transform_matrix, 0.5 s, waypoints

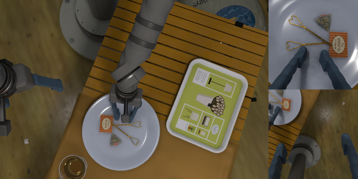R 557 -161 311, 0 0 -100, 17 -99 0, 124. L 623 54 26, 41 -13 -90, -31 -95 0, 30. Camera 686 85 959, -16 2 -99, 12 99 0
right matrix: 0.985 0.170 0.000 0.557 0.170 -0.985 -0.001 -0.161 0.000 0.001 -1.000 0.311; gripper: 0.124
left matrix: 0.860 -0.311 0.406 0.623 -0.281 -0.951 -0.132 0.054 0.427 0.000 -0.904 0.026; gripper: 0.030

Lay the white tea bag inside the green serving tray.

right matrix: 0.985 0.170 0.000 0.557 0.170 -0.985 0.000 -0.161 0.000 0.000 -1.000 0.311
left matrix: 0.863 -0.311 0.398 0.605 -0.282 -0.950 -0.131 0.056 0.419 0.000 -0.908 0.023
